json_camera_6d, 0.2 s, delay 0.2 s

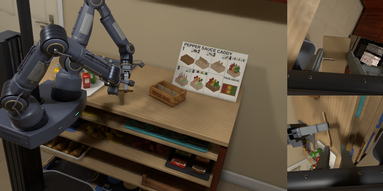R -138 -35 1557, 1 26 97, -12 96 -25, 23. L -96 -34 1656, -1 98 -21, 10 -20 -97, 53. Base. Camera 962, 7 -86 -50
{"right": {"position": [-0.138, -0.035, 1.557], "rotation": [0.993, 0.111, -0.045, -0.118, 0.960, -0.254], "gripper": 0.023}, "left": {"position": [-0.096, -0.034, 1.656], "rotation": [0.994, 0.035, 0.099, 0.104, -0.203, -0.974], "gripper": 0.053}, "base": [0.000, 0.000, 0.000]}

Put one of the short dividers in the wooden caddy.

{"right": {"position": [-0.138, -0.035, 1.557], "rotation": [0.993, 0.110, -0.045, -0.118, 0.960, -0.254], "gripper": 0.023}, "left": {"position": [-0.099, -0.021, 1.624], "rotation": [0.994, 0.104, -0.043, -0.015, -0.257, -0.966], "gripper": 0.043}, "base": [0.000, 0.000, 0.000]}
